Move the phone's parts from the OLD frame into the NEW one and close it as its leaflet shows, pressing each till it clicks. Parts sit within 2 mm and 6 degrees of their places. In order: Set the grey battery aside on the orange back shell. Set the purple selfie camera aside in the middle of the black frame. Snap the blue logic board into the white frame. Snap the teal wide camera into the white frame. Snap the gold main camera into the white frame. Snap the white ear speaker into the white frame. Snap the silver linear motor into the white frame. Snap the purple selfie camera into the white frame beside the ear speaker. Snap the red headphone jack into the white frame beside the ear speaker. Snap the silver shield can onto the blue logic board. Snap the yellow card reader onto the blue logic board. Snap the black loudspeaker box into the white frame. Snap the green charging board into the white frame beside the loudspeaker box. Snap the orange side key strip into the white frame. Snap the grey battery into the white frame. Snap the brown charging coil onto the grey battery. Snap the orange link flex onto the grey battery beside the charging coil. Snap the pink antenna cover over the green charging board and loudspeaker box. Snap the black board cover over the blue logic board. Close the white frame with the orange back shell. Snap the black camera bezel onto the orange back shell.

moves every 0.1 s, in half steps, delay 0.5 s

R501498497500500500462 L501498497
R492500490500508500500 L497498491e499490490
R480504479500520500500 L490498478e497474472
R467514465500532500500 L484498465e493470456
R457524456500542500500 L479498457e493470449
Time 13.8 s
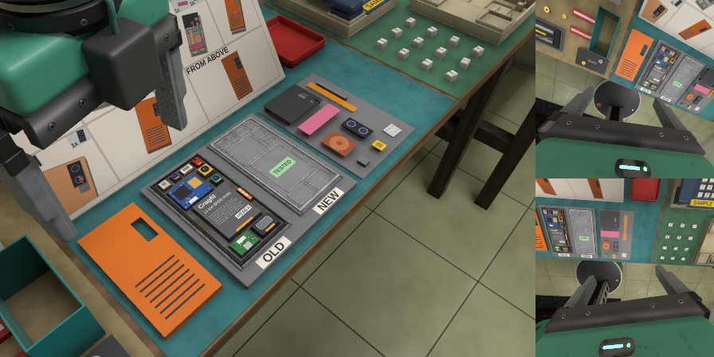C550 R540547376500600500550500587110e621533396 L474559300501600501550499587110e439533218

R447538451502550499500 L474498450e496462438
R441548446500556500500 L471498447e497464431
R437554439500560500500 L469498441e497480431
R432560437501564502500 L468498437
R429568434501568502500 L465500436
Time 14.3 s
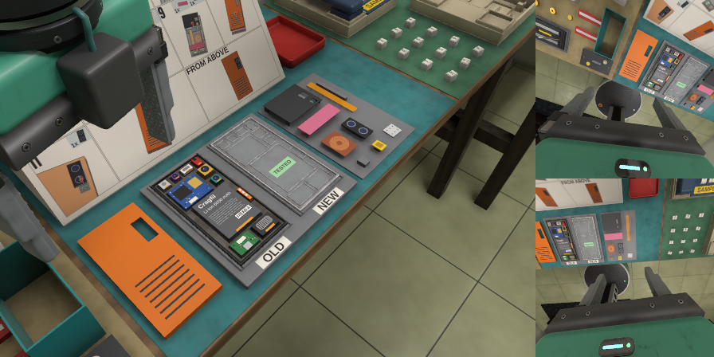C550 R533550370500600500568500573072e614531398 L470559294500600501550499587110e438527209

R428576432501572502500 L466498438
R428580432501570502500 L468498439
R429580434501570502500e402512487 L469498441
R430582437499568503500e407516483 L470500445
R433582441499564503500 L474498450
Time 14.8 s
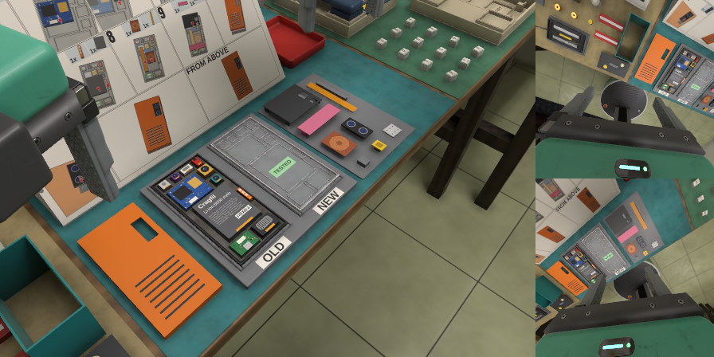C550 R516566354500600500597500525072e594531399 L462559279500600501550499586110e437523190

R441578446500558500500 L479498458
R447572451500552500500 L485498467
R454566459501544502500 L490498478
R464560468501536502500
R478544480499522503500
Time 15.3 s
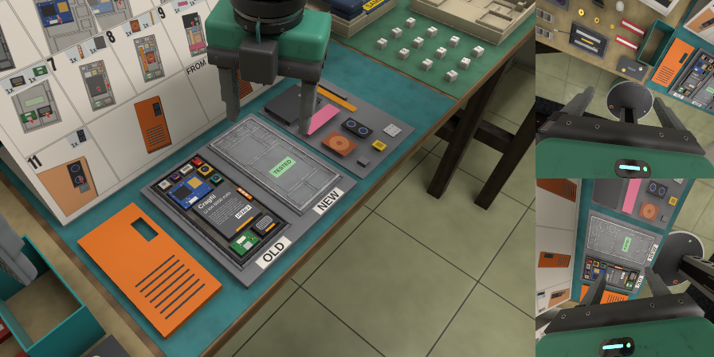C550 R496588337500600500593500462072e569535395 L453559264500600501550499586110e438526174

R492522490499508503500
R500506500501502502500
hold
hold
hold
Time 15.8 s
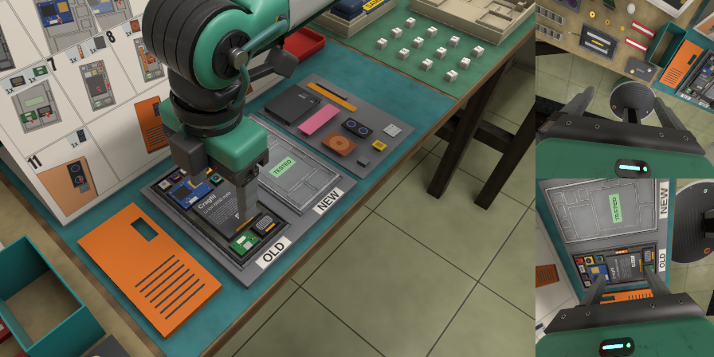C550 R485606327501600500573499431072e553543389 L450559259500600501550499587110e439527169

hold
hold
hold
R504496499
L504496499
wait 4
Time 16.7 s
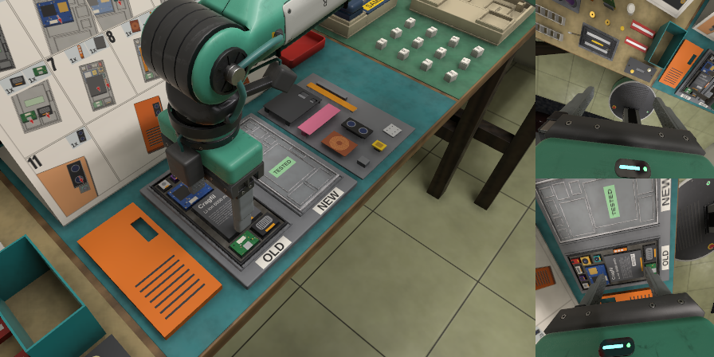C550 R485606327500600500572500431072e553544389 L450559260500600501550499587110e439527169

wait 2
R504510499
R504520499
R504520501
R503512501
R502508499
R502506499
R502506499
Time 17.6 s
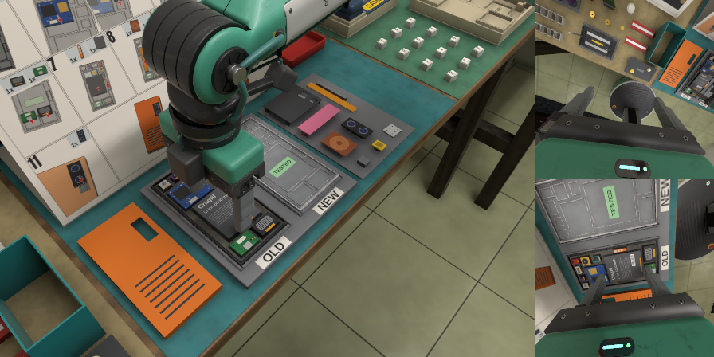C550 R485608327500600500572500431072e553545389 L451559259500600501550499587110e439527169

hold
hold
R502506499500500500496
hold
R502506499500500500496
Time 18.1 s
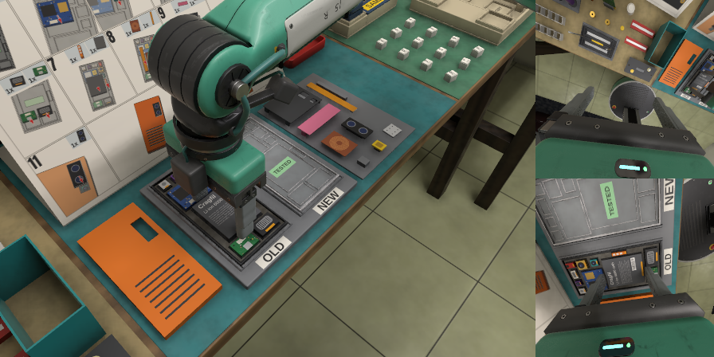C550 R485610327500600500572500431072e554546390 L451559259500600501550499587110e439527169

hold
R502506499500500500496
R502506499500500500505
R502502499
R502498499
R502492499
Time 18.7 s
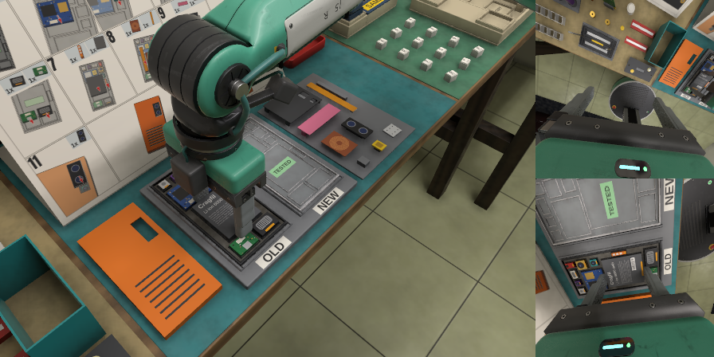C550 R485611327500600500572500431068e554546390 L451559259500600501550499587110e439527169

R502486499
R490482489
R469482472e459490478
R444486454e435488465
R429492440
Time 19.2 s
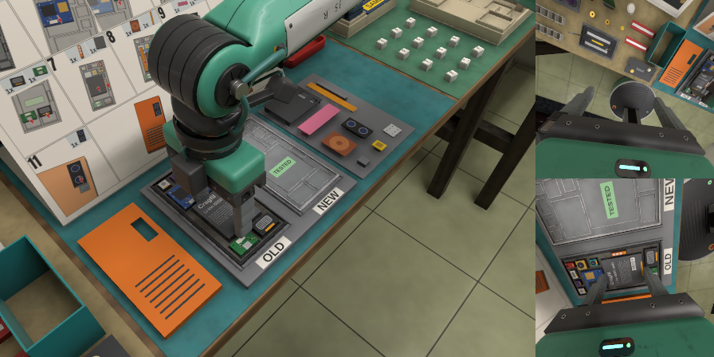C550 R485610327500600500572500431067e554546390 L451559259500600501550499587110e439527169

R428500438
R438506447
R458510464
R484508484
R499504498
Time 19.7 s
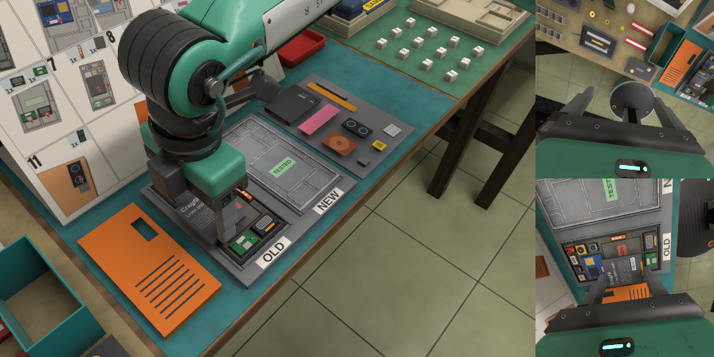C550 R477607320501600500572499431067e541544382 L451559259500600501550499587110e439527169

hold
hold
hold
hold
hold
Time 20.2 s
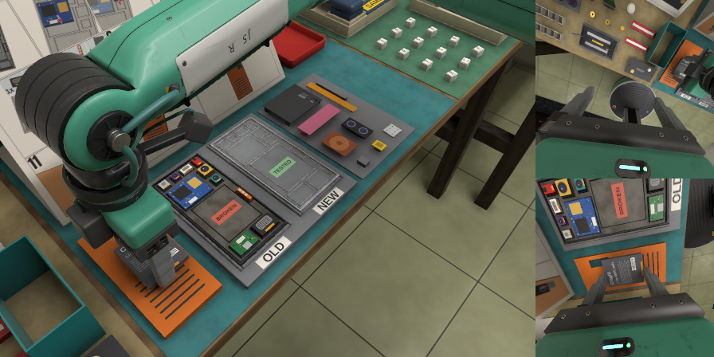C550 R465609310500600500572500431067e532545375 L450559259500600501550499587110e439527170

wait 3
R502504499
R504510499
R504510499
R502506499
R502504499
hold
hold
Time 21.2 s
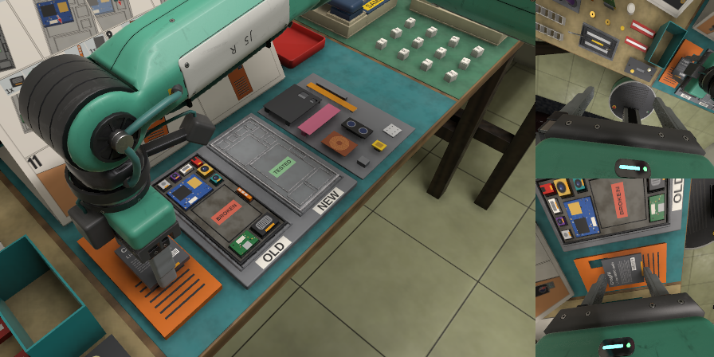C550 R465610310500600500572500431067e532546375 L450559259500600501550499587110e439527169

hold
hold
R503500501500500500514
R503500501500500500504
hold
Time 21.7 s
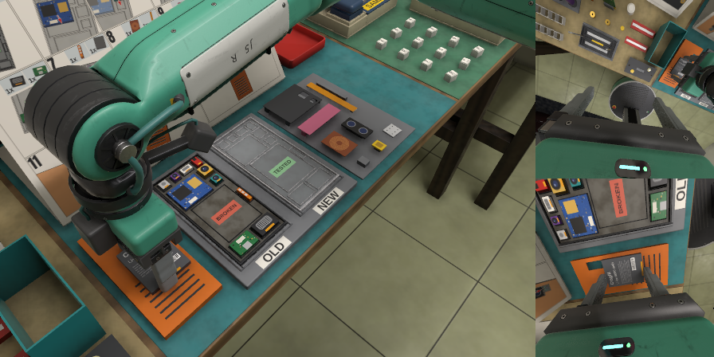C550 R465612310500600500572500431067e531547375 L450559259500600501550499587110e439527169

R502498499500500500496
hold
R502490499500500500496
R502484499
hold
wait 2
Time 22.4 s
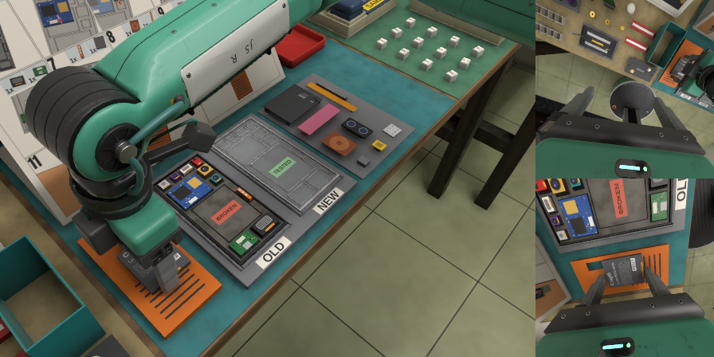C550 R465612310500600500572500431076e531547375 L450559259500600501550499587110e439527169

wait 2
R503492501500500500460
R503486501500500500460
R502484499501500502460
R501484504501500502474
R504486524
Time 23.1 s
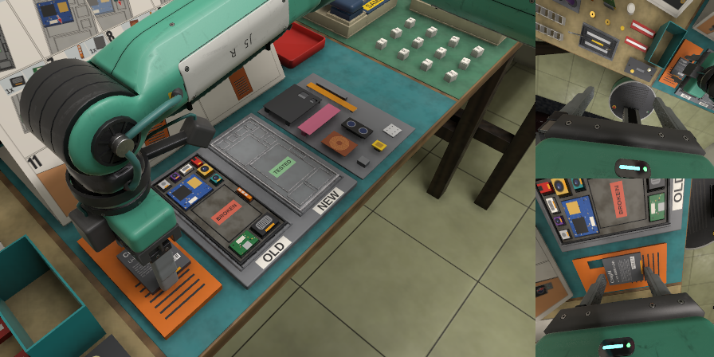C550 R465610310500600500572500431071e531546375 L450559259500600501550499587110e439527169

R508490548
R512494572
R513496587
R513498593
R514502590
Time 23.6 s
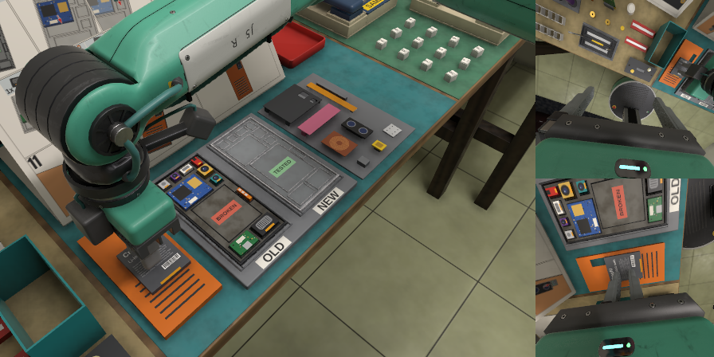C550 R465607312500600500572500431015e533544376 L450559259500600501550499587110e439527169

R512504578
R510506560
R505506532e513496508
R503504509e500494500
R502500499e497498499
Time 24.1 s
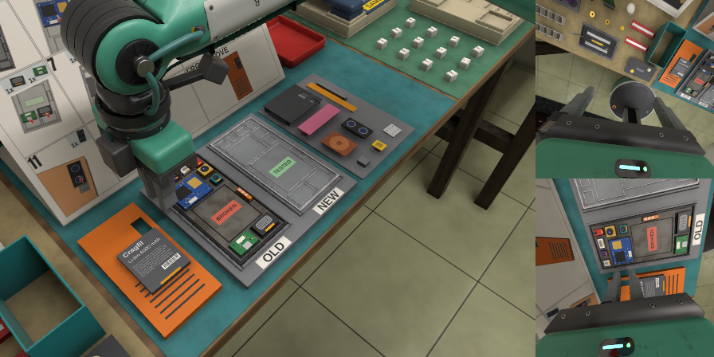C550 R468606334500600500572500431015e546544385 L451559259500600501550499587110e439527169

Re497502499
R502500499500502500500
hold
hold
hold
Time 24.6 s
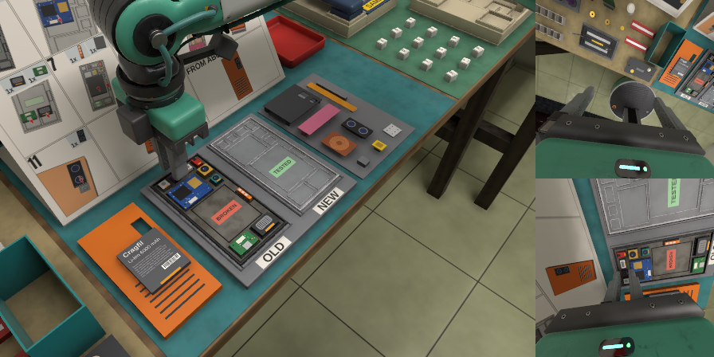C550 R469608343500600500572500431015e550544388 L451559259500600501550499587110e439527169

R500504500
R500510500
R502510499
R501506497
R501504497
R502504499
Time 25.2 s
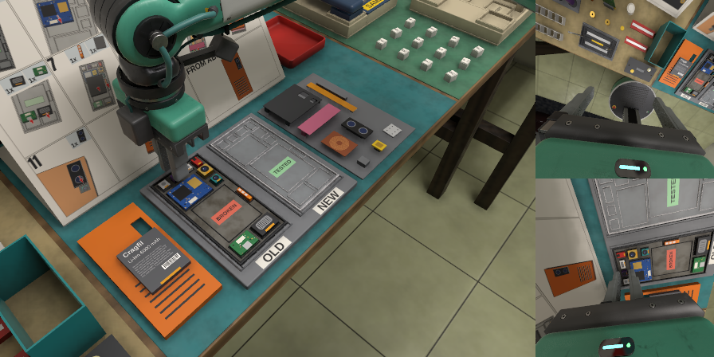C550 R469608343500600500572500430015e550544388 L451559259500600501550499587110e439527169

hold
hold
R502500499500500500497
hold
hold
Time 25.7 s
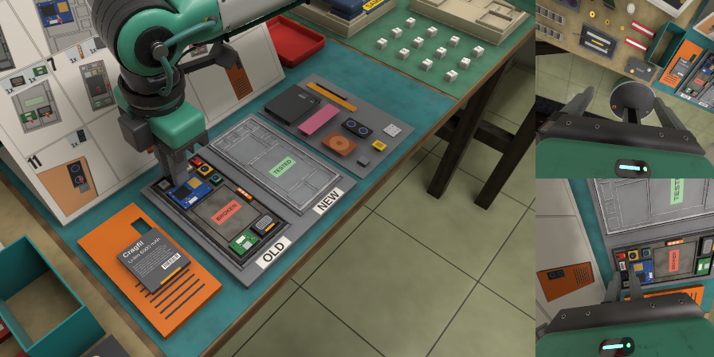C550 R469611343500600500572500430015e550545388 L451559259500600501550499587110e439527169

R500502500500500500497
hold
hold
R503498501
R503492501
R502488499
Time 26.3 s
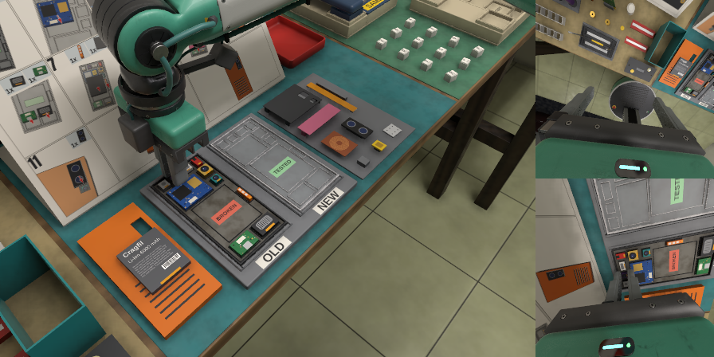C550 R469610342500600500572500430010e550545388 L451559259500600501550499587110e439527169

R502484499
R511484490
R527486474
R545490459
R556494447
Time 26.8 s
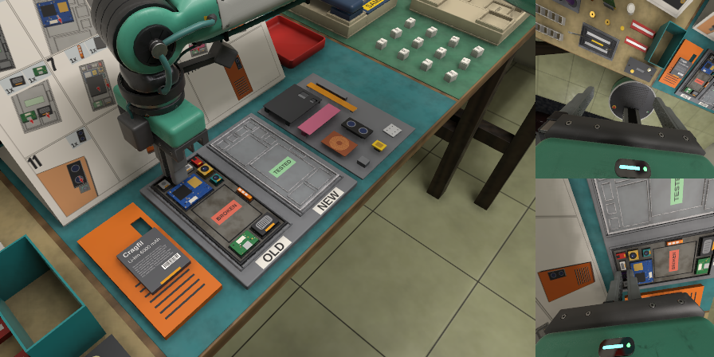C550 R469610343500600500572500430010e550545388 L450559259500600501550499587110e439527169

R558498446
R551500451
R535504467500500500500
R518506483
R505504496
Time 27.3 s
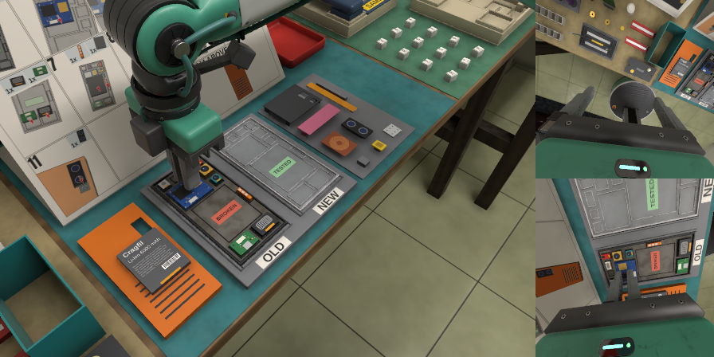C550 R477607335500600500572500430010e552543389 L451559259500600501550499587110e439527169

hold
hold
hold
hold
hold
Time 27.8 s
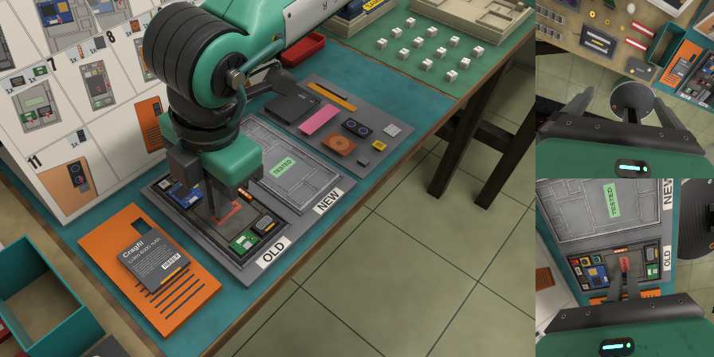C550 R484608327500600500572500430010e553544389 L451559259500600501550499587110e439527169

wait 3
R502506499
R502512499
R502512499
R502508499
hold
R502500499
R502500499
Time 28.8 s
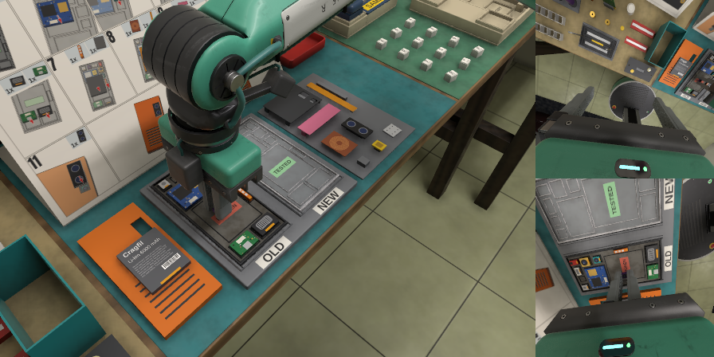C550 R484609327500600500572500430010e553545389 L451559259500600501550499587110e439527169

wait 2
R502500499500500500504
hold
R502496499
R502488499
R502486499
hold
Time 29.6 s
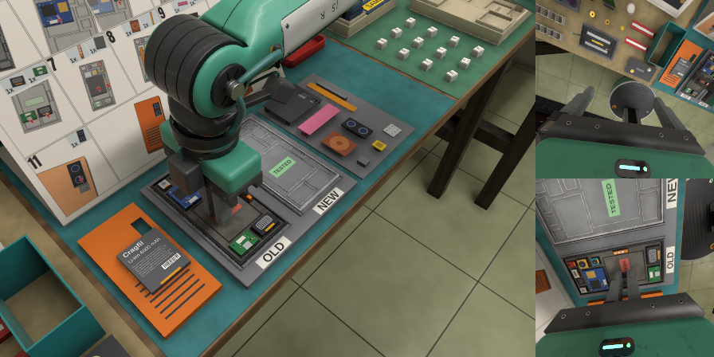C550 R484611327500600500572500430010e553546389 L451559259500600501550499587110e439527169

hold
hold
R502494499500500500529
R502490499
R502486499
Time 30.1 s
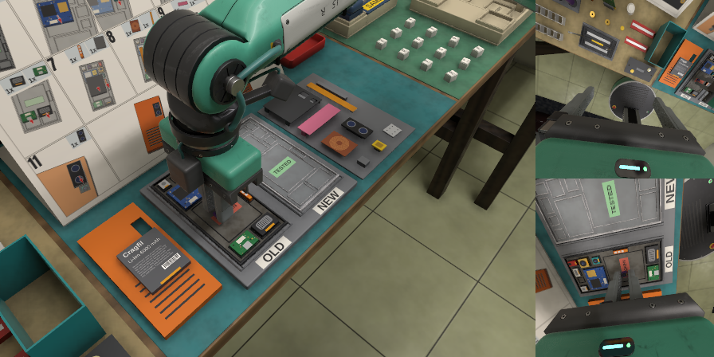C550 R484609327500600500572500430014e553545389 L451559259500600501550499587110e439527169

R500486500
R491488510
R479492520
R470496529
R465500533
R469506532e492500496
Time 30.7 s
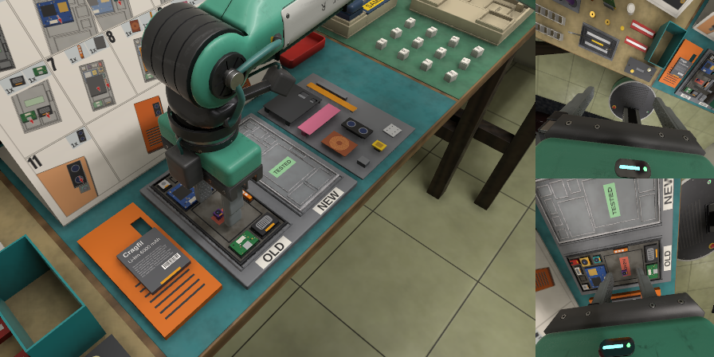C550 R484607327500600500572500430043e553544389 L451559259500600501550499587110e439527169

R475510526e492498496
R486508513e495504498
R497506503e497506499
hold
R502500499
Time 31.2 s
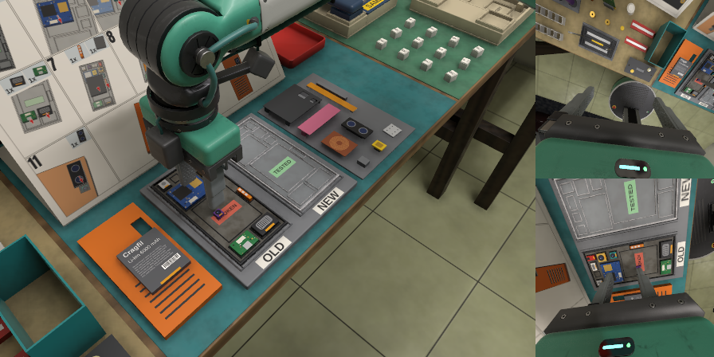C550 R477606334500600500572500430043e552544389 L451559259500600501550499587110e439527169

hold
hold
hold
R502502499
R502508499
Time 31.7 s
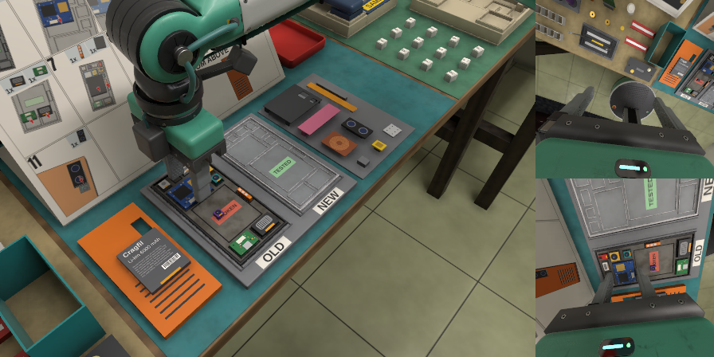C550 R474608337500600500572500430043e552544389 L451559259500600501550499587110e439526169

R503510501
R503508501
R502506499
R502504499
R502502499
hold
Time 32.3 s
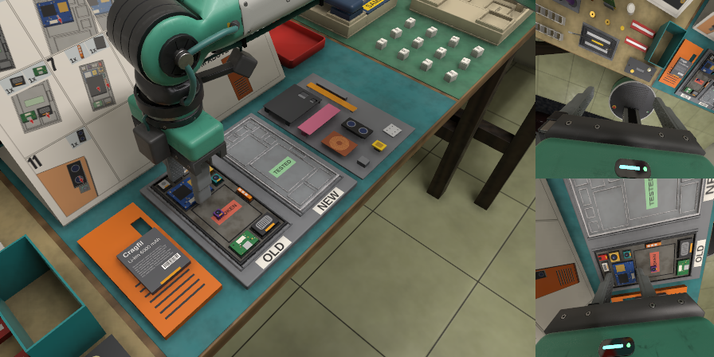C550 R474609337500600500572500430043e551545388 L451559259500600501550499587110e439527169

hold
R502500499500500500497
hold
R502502499500500500497
hold
R502500499500500500497
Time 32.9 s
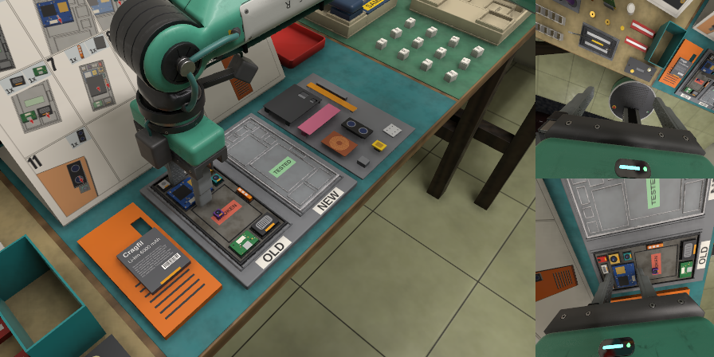C550 R474611337500600500572500430043e552545388 L451559259500600501550499587110e439527169

hold
R502498499
R502494499
R502488499
R502482499
R512482511
R532486531
R552492552
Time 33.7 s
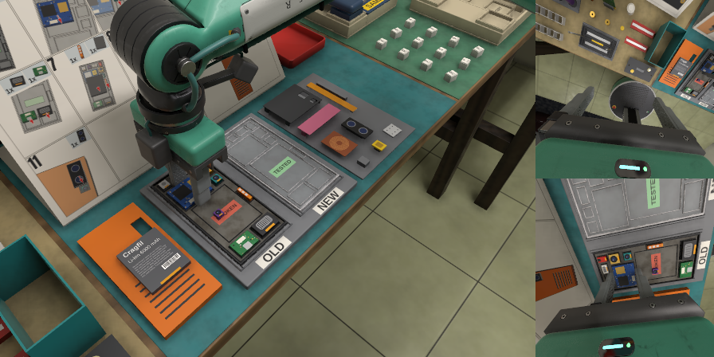C550 R475611337500600500572500430037e552545388 L451559259500600501550499587110e439527169

R567494566
R570498567
R561500559
R541504539
R519504517
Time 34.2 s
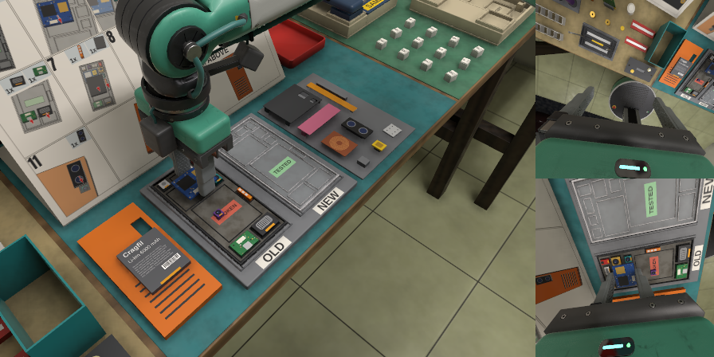C550 R479608341500600500572501430037e559544392 L450559259500600501550499587110e439527169

R503504503
hold
hold
hold
hold
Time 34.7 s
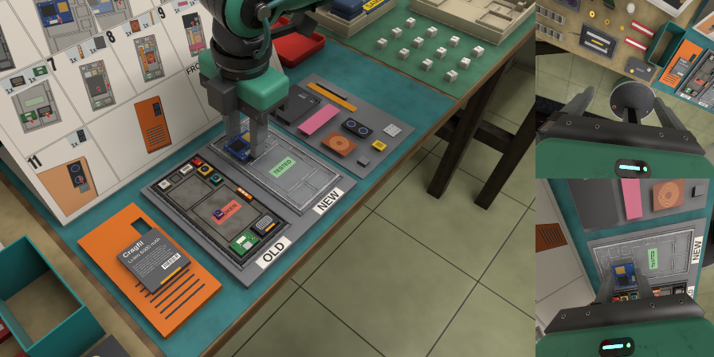C550 R493608356499600500572500430037e576544397 L451559260500600501550499587110e439527169

hold
R500502500
R500506500500498500500
R500508500
R502506499
R502504499
R501502497
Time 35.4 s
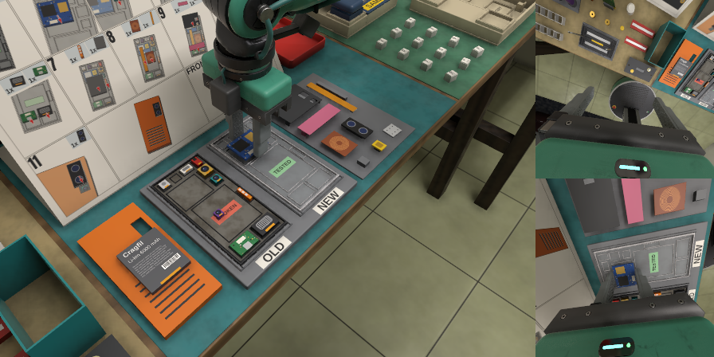C550 R493609356500600500572500430037e576545397 L451559260500600501550499587110e439527169

R501500497
hold
hold
R502498499500500500504
hold
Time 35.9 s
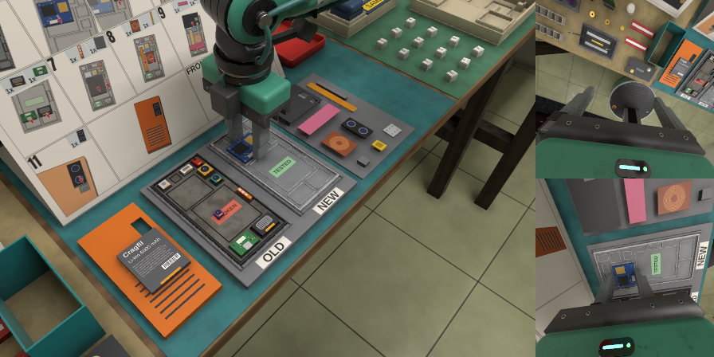C550 R493611356500600500572500431037e576545397 L451559260500600501550499587110e439527169

R502496499e496490499
R502488499e496488499
R501486497 Le500496500
hold
R502496499
hold
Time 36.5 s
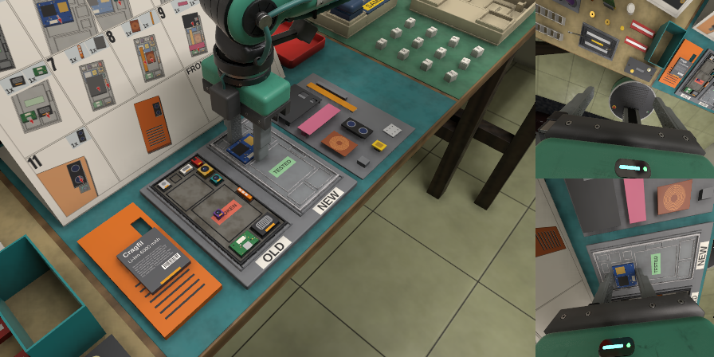C550 R493611356500600500572500431041e576545397 L451559260500600501550499587110e439527169

hold
R501498497500500500473
hold
hold
hold
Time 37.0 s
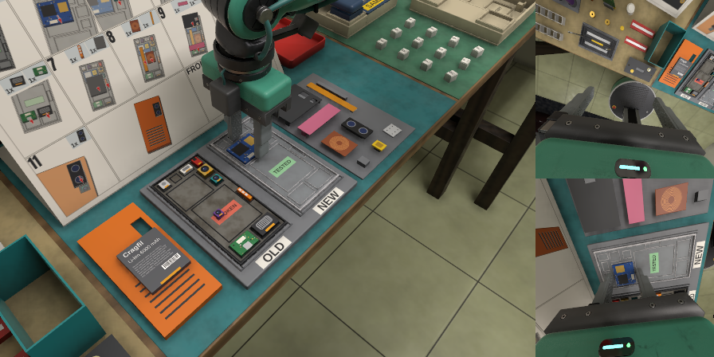C550 R493609356500600500572500431041e576543397 L451559260500600501550499587110e439526169

R500502500
R499506498
R501508497500502500500
R501510497
R502508499
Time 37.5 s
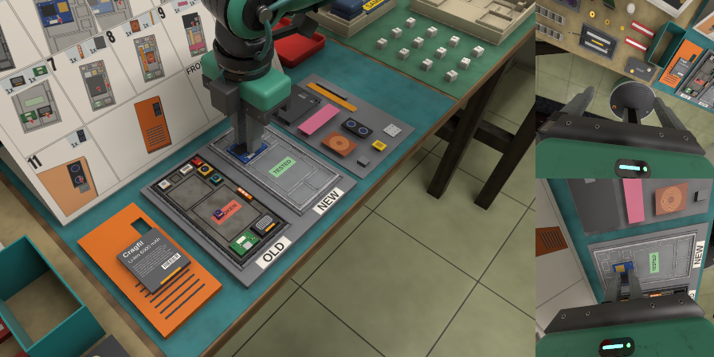C550 R493609356500600500572500431014e576543397 L451559260500600501550499587110e439526169

hold
R502502499
R502492499
R502482499
R502472499
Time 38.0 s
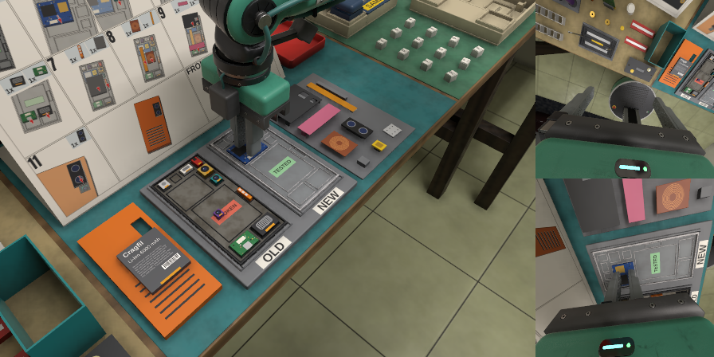C550 R493610356500600500572500430014e576544397 L451559259500600501550499587110e439526169

R501476497
hold
R502496499
hold
R502498499
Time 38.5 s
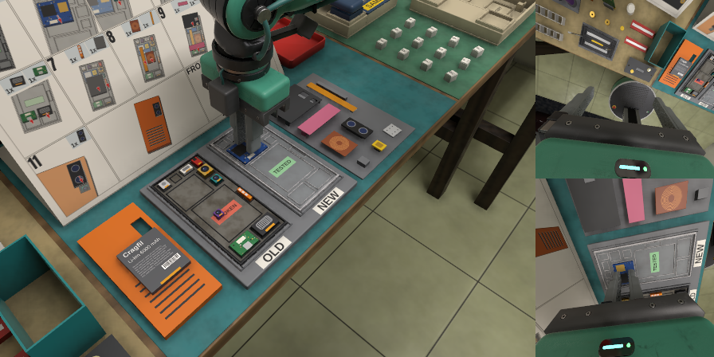C550 R493608356500600500572500430014e576543397 L450559260500600501550499587110e439526169

R499498496500492500505
R495496491500476500500
R493496486500462500500
R492496482500450500500
R489498480500440500505
R486498477498432501500
